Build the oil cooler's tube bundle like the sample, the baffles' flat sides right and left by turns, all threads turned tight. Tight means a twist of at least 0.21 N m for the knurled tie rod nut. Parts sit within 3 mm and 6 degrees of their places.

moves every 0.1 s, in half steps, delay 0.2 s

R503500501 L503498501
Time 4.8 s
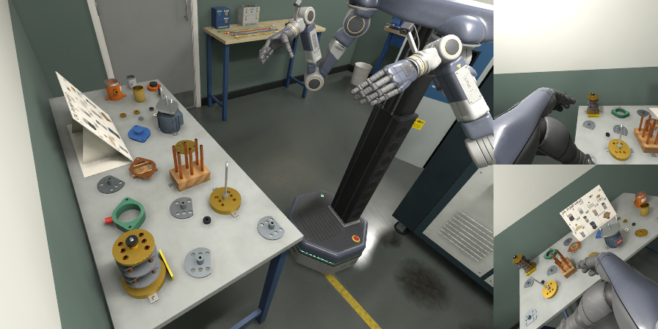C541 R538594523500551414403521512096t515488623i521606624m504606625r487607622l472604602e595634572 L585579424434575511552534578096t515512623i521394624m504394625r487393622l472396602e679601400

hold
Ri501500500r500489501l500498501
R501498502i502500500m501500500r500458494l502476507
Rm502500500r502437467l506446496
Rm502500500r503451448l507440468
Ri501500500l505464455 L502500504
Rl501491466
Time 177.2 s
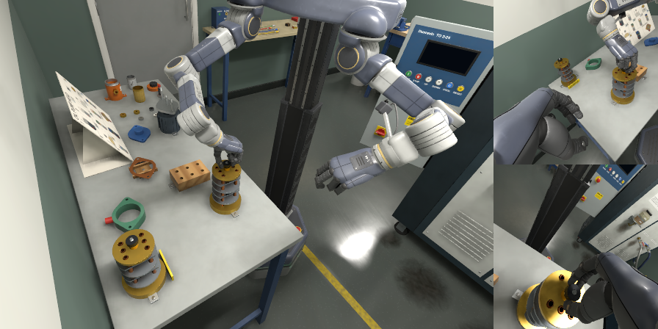C541 R496648421500600500585500553023t515526625i524564626m506564626r490540566l479539560e453598477 L563615373491594533597500524028t515475625i524432626m506431626r490460566l478461560e643591414

R498500501498600501500t502519495i498493497m499488496r500500497
R498500501498600501500i498492497m499488495r500500497l501500497e495544588
R498500501499600498500r500500497
R498500501500600500500r500500497l501501497
R499498503500602500500r500500497
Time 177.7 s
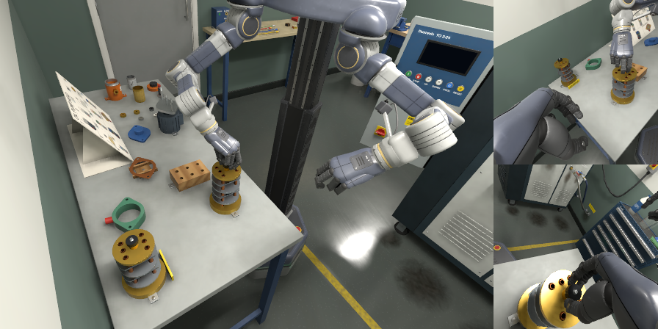C541 R496649422499600500592501460019t515529624i524562625m506564626r490540563l479539557e448611501 L563615373491594533597500525028t515475625i524432626m506431626r490460566l478461560e643591414

R499500503500602500500
R498500501500600500500r500501497l500500498
R499498503500600500500
R499498503499602503500
R496500502501602502500t500517495m500489496r500501498l500501498e551524454
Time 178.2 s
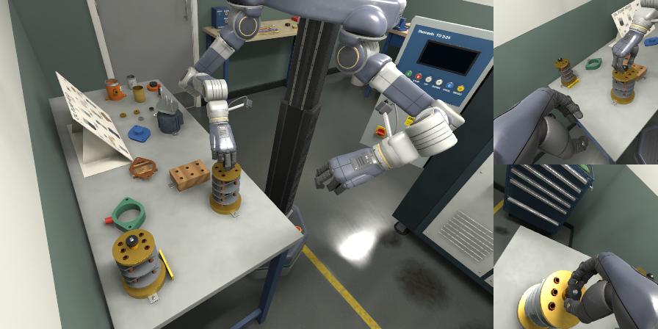C541 R497649421501600500521500402019t516529624i523562625m506564625r490540559l479540554e458623513 L563615373491594533597500525028t515475625i524432626m506431626r490460566l478461560e643591414

R497498504501600502500
R497498504501600502500
R499498503498574501500r499502499l500501499e527494437
R499498503498534501500
hold
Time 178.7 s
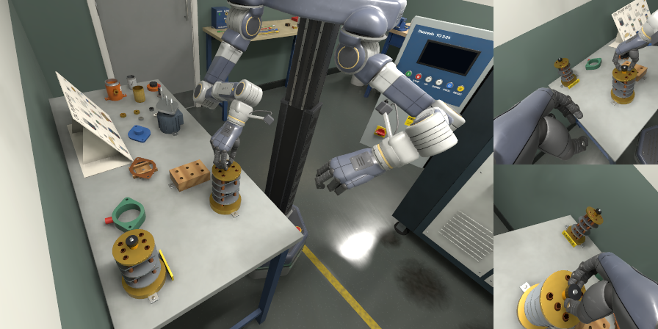C541 R496649421501600500433501426019t515529624i523562625m506564626r490541556l479541551e473629500 L563615373491594533597500525028t515475625i524432626m506431626r490460566l478461560e643591414

R498498505
Rt501516495
R499498503500502500500t500508498i500496499m500495498
R497498504500506500500t499500500i500501500m500501500
Rt500499500i500502500m500502500
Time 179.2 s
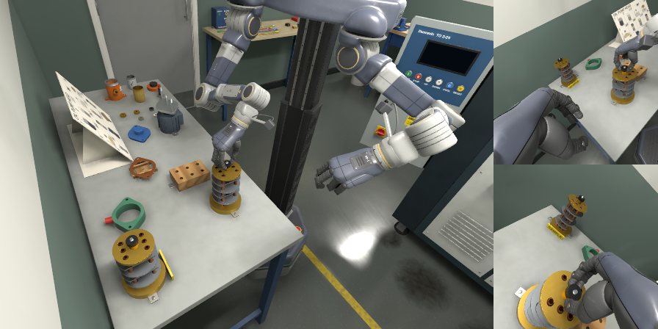C541 R496649421500600500423500437019t515529624i523562625m507564626r490543556l478542550e474629497 L563615373491594533597500524028t515475625i524432626m506431626r490460566l478461560e643591414

R500498504500496500500t500498500i499503500m500503500
R499498503500468500500t500497500i500503500m500503500
R499500503500430500500t500494500i500507500m500506500r500498502l500499502e472504555
R500500504500406500500t500496500r500499504l500499503
R500498504500400500500m500502499r500497505l501498506e457490565
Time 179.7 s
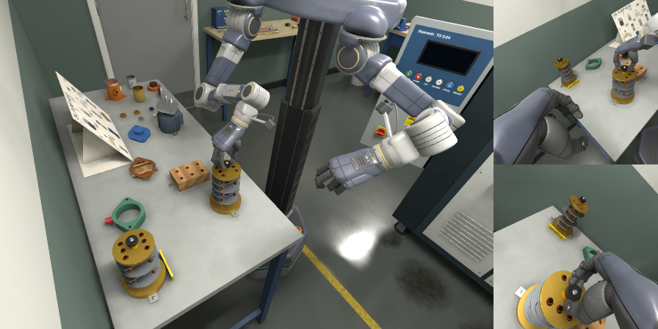C541 R496648421500600500427500431026t515526625i523566625m507568626r490543556l478542550e473629498 L563615373491594533597500525028t515475625i524432626m506431626r490460566l478461560e643591414

R500498504500398500500i500501500r500499506l500499504
R499498503499398498500r500500504l500500502
R500500500499400498500r500501503l500500502
R501500502499400498500r500500502
R499498503499400498500r500500502
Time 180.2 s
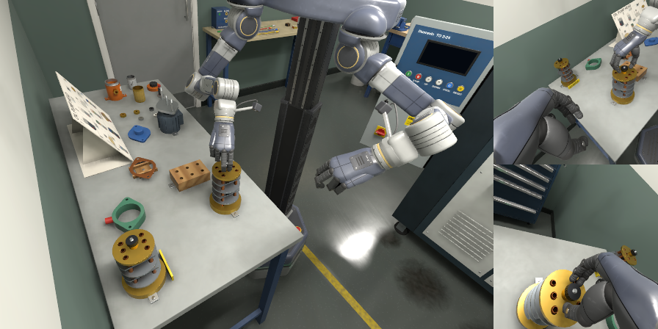C541 R496648422499600501502501400034t515522625i524571625m507571625r490540562l478540556e460625513 L563615373491594533597500525028t515475625i524432626m506431626r490460566l478461560e643591414

R499496503499400498500l501500501
R499496503499400498500r500500501l501500501
R501498502499398498500
R500498500500398500500l500499501
R501498502500400500500t500502500e510450405
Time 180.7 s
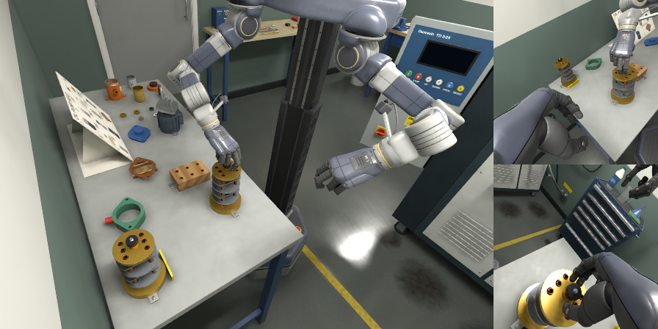C541 R496649422499600500587501450034t515522625i524571625m507571625r490541565l479540558e448611503 L563615373491594533597500525028t515475625i524432626m506431626r490460566l478461560e643591414

R501498502499400498500t500506500i500495500m500495500
R501498502499400498500
R501498502500424500500t500505500i500495500m500495500
R500498504500462500500t500505500i500495500m500495500e516476465
Rt500500499i500495500m500495500
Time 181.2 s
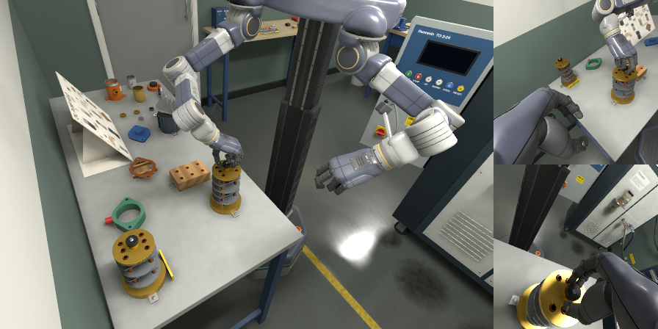C541 R496648421500600500591500542026t515526625i524568625m507567625r490541566l478539559e452599479 L563615373492594533597500524028t515475625i524432626m506431626r490460566l478461560e643591414

R498500505498504501500t500500499i500501500m500498500
R497500504498532501500t500509498i499497499m500498499
R496500502500570500500t501516496i499495498m499496498r500500497l501501498
R499500503500594500500t502519495i499491498m499493497e468542579
R500500504500600500500t504515496i499492498r500500497l501501497
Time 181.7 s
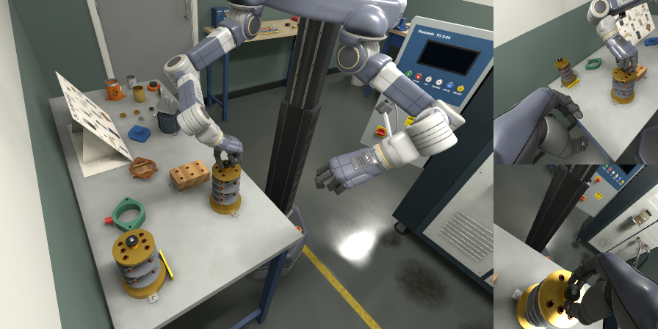C541 R496648421500600500587500548022t515528624i524565625m507564625r490541566l478539559e453597478 L563615373491594533597500525028t515475625i524432626m506431626r490460566l478461560e643591415

R500500504500600500500t504512497m500494498r500500497
R502500504500600500500i499493498m500495498l500500498e494542586
R502500504500600500500t504513497i499492498m500494498r500500497l500500498
R502500504500600500500t504516495i498491497m500494497l500500498
R502500504500600500500m500493497r500501497l500501498
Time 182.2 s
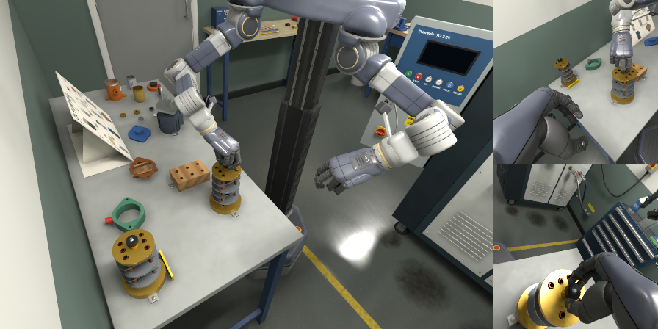C541 R496649421500600500592500460019t514530624i524565625m506563625r490541561l479540556e447609501 L563615373491594533597500525028t515475625i524432626m506431626r490460566l478461560e643591414

R502500504498600501500l500501498
R502500504498600501500r500501498l500501498
R501500502500600500500
R503500501501600502500t505516495r500501498l500501499
R503500501501602502500e555526450
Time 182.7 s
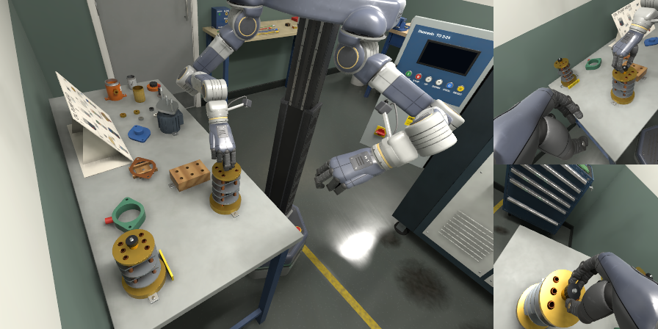C541 R496649421500600500521500402019t514530624i523564625m506563625r490541558l478541552e456622513 L563615373492594533597500525028t515475625i524432626m506431626r490460566l478461560e643591414

R501500502501602502500
R501500502501600502500i499492498m500494498r499501500
R501498502501576502500t502508498i500496499m500498499r500501500
R501498502499540503500t499500500i500501500m500501500r500499500
Rt500498500i500502500m500502500r500499500
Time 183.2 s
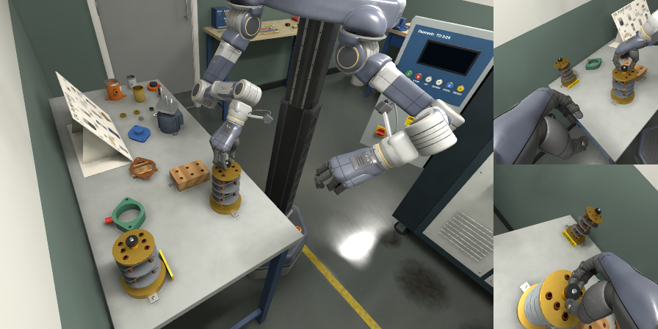C541 R496649422501600500433501426019t514529624i523564625m506562625r490542556l478542551e471629500 L563615373492594533597500525028t515475625i524432626m506431626r490460566l478461560e643591414

R499500503501498502500t501498500i500503500m500503500e492494493
R499500503503468501500t502497500i500504500m500504500
R499500503503430501500t501495500i500504500m500505500r500500502l500499502
R499500503500406500500t501496500i500503500m500504500r500499504l500499503e459498570
R500500504500400500500t501498500i500502500m500503500l501498505
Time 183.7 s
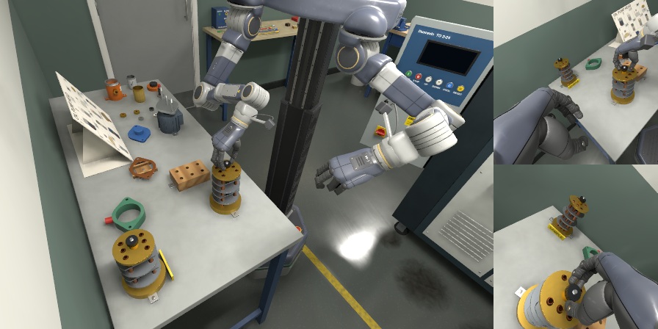C541 R496648421500600500428500431026t513526624i524568625m506566625r490542556l478542551e472628498 L563615373491594533597500525028t515475625i524432626m506431626r490460566l478461560e643591414

R500498504500400500500r500499506l500499503
R500498504499400498500l500500503e437460530
R499500503499398498500r500500504l500500502
R499500503500398500500r500500502
R499500503500400500500r500500502l501500501
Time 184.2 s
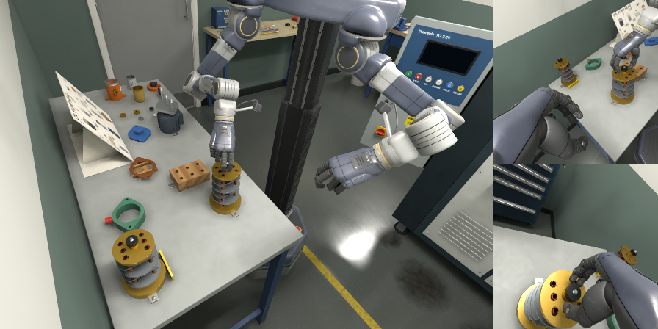C541 R497648421500600500510500401034t515522624i524571625m506571625r490540563l478540556e459624512 L563615373491594533597500525028t515475625i524432626m506431626r490460566l478461560e643591414

R499498503499400498500l501500501
R498498501501400497500
R500498500499400498500l500499501
R501498502499398498500
R502498504500398500500
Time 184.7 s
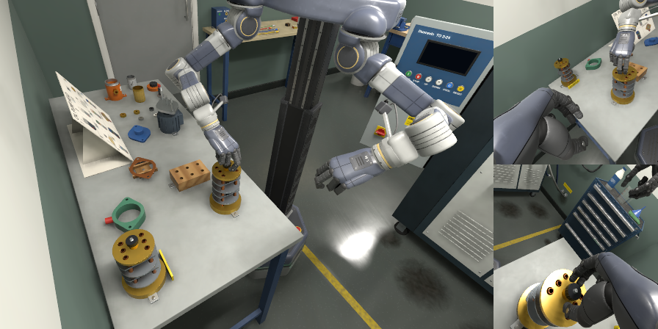C541 R496649422500600501587501450034t515522624i524571625m506571625r490540566l479540559e447609503 L563615373491594533597500524028t515475625i524432626m506431626r490460566l478461560e643591414

R501498502500400500500t500505500i500496500m500496500e525452404
R501498502500400500500
R499498503500424500500i500496500m500496500
R500498504500462500500t500504500i500495500m500496500
Rt500499500m500496500
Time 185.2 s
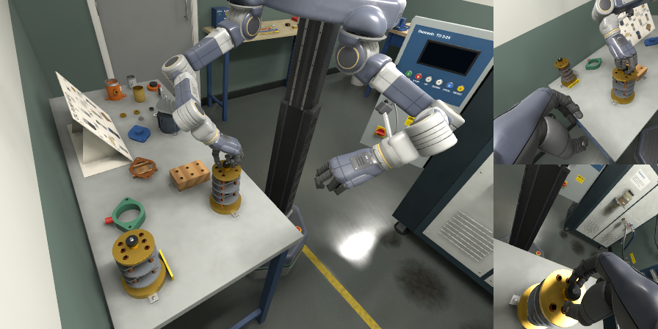C541 R496649421500600500591500542027t515526624i524568625m506568625r490540566l478539559e452598479 L563615373492594533597500525028t515475625i524432626m506431626r490460566l478461560e643591414

R500500504498504501500i500495500m500496500
R499500503498532501500i499500500m500496500e483508524
R499500503500570500500t501503500i500499500m501500500
R497500504500594500500t501510498i499496498m500498498r500500498l501500499
R497500504499600498500t501516496i499493498m499494497r500500497l501500497e472542590
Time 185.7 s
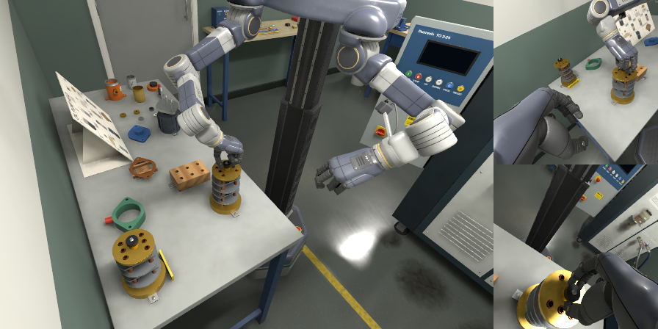C541 R497648421500600500587500548023t515525624i524564626m506563625r490540566l478539559e452597477 L563615373491594533597500524028t515475625i524432626m506431626r490460566l478461560e643591414

R499500503497600499500t502516495i499492497m499490496r500500497
R499498503500600500500r500500497l501500497
R499498503500600500500t501513497i499492498m500491497r500500497
R499498503500600500500t501514496i498492498m500490496r500500497l500501498
R499498503500600500500r500500497l500500498
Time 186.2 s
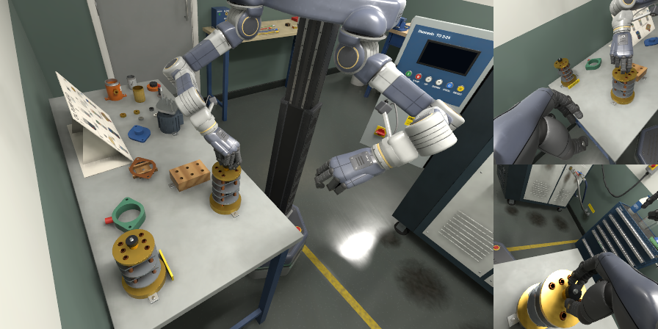C541 R496649422500600500592500460019t515529624i524563625m506564625r490540563l479539556e447608501 L563615373491594533597500525028t515475625i524432626m506431626r490460566l478461560e643591414

R499500503500600500500l500500498
R499498503500602500500r500501497l500501498
R499498503500602500500e556546492
R498498501500600500500
R499498503501600502500t502515496r499501499l500501499
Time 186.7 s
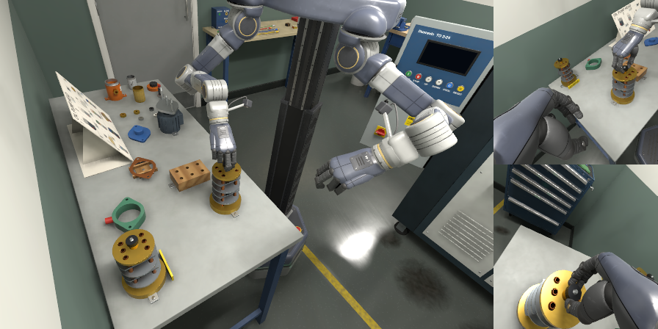C541 R497649421500600500521500402019t515529624i523563625m507564625r490540559l479540553e455621513 L563615373491594533597500525028t515475625i524432626m506431626r490460566l478461560e643591414

R497498504501602502500e551516432
R497500504501602502500
R499498503501576502500m499491497r500501499
R500498504501534502500t501511497i500495498m499494498
Rr500501499
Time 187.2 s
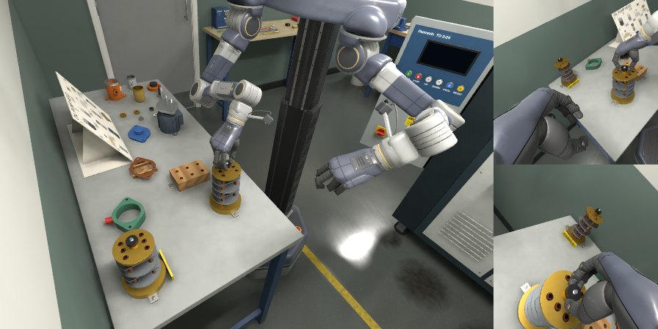C541 R496649421501600500433500426019t515528624i523562625m507564625r490541557l478542551e470628500 L563616373492594533597500525028t515475625i524432626m506431626r490460566l478461560e643591414

Rr500501499
Rt501510498i499495499
R499498503500502500500t500505499i499497500m500497499
R499496503500506500500t499500500i499500500m500501500r500499500
Rt500499500i500502500m500502500
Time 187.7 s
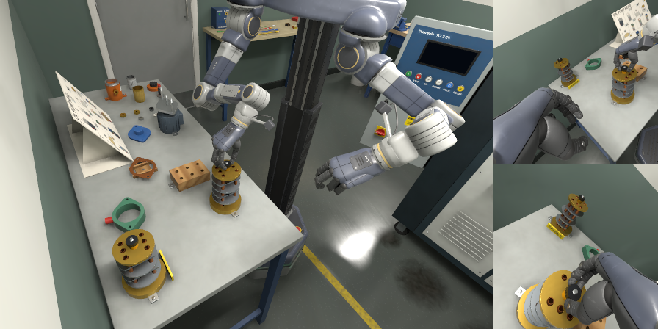C541 R496649421500600500423500437020t515528624i524563625m506564625r490543556l478542551e472628496 L563615373492594533597500524028t515475625i524432626m506431626r490460566l478461560e643591414

R500498504500496500500t500498500i500503500m500503500
R500500504500468500500t500496500i500504500m500504500e480500523
R499500503500430500500t500495500i500505500m500505500r500499502l500499501
R497500504500408500500t500497500i500505500r500499506l500499503e455496570
R500498504500400500500l500499503
